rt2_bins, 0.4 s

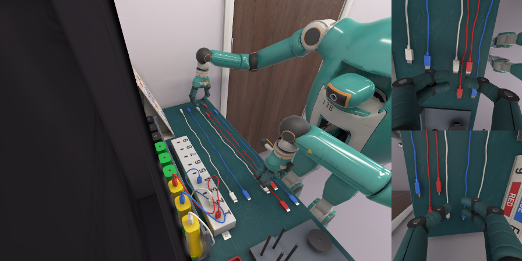R 397 -522 78, 16 2 -99, 99 0 16, 16, tips 0 -17 145, 12 16 147, -12 16 147. L 417 7 63, 1 -8 -100, -100 6 -1, 22, tips 0 20 130, 12 -19 131, -12 -19 131. Base. Camera 808 253 633, -34 -68 -65, -88 47 -4

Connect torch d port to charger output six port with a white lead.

0 115 94 105 125 148 115 222 128 128 128 128 128 128 128 128 128 128 128 104 141 128 125 211 128 128 128 128 128 128 128 128 128 128 128 128
